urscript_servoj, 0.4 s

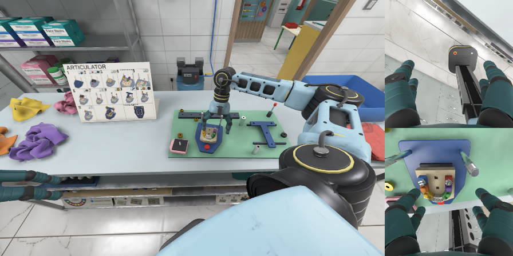R joints 60 78 -65 105 -83 92 -20, 395 -354 102, -18 18 -97, -70 -71 0, 92, tips 19 -56 132, 19 53 132, -19 53 132, -19 -52 132. L joints 125 65 -100 128 -65 98 -27, 350 216 275, 0 0 -100, 0 -100 0, 112, tips 19 66 131, 19 -66 131, -19 -66 131, -19 66 131. Torso joints 737. Base. Head -33 50. Camera 118 -43 573, 54 -35 -76, -55 -84 0
servoj([1.0488, 1.3600, -1.1377, 1.8260, -1.4482, 1.6076, -0.3459]) # right
rq_move(45) # right
set_thumb([0.019, -0.056, 0.132]) # right
set_index([0.019, 0.053, 0.132]) # right
set_middle([-0.019, 0.053, 0.132]) # right
set_ring([-0.019, -0.052, 0.132]) # right
servoj([2.1765, 1.1325, -1.7491, 2.2270, -1.1408, 1.7097, -0.4678]) # left
rq_move(0) # left
set_thumb([0.019, 0.066, 0.131]) # left
set_index([0.019, -0.066, 0.131]) # left
set_middle([-0.019, -0.066, 0.131]) # left
set_ring([-0.019, 0.066, 0.131]) # left
set_torso([0.737])
set_base([0.000, 0.000, 0.0000])
set_head([-0.5803, 0.8677])

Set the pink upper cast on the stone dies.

servoj([1.0495, 1.3610, -1.1369, 1.8284, -1.4472, 1.6087, -0.3442]) # right
rq_move(0) # right
set_thumb([0.019, -0.063, 0.131]) # right
set_index([0.019, 0.063, 0.131]) # right
set_middle([-0.019, 0.063, 0.131]) # right
set_ring([-0.019, -0.063, 0.131]) # right
